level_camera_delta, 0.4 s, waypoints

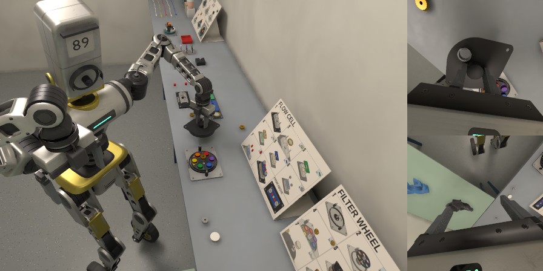R -266 521 402, 0 100 0, 55 0 84, 110. L 19 883 1034, 0 100 0, 77 0 -63, 35. Base. Camera 1833, 2 68 73, 100 -3 0

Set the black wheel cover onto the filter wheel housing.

R500500500 L514493373500554500490 B500500500
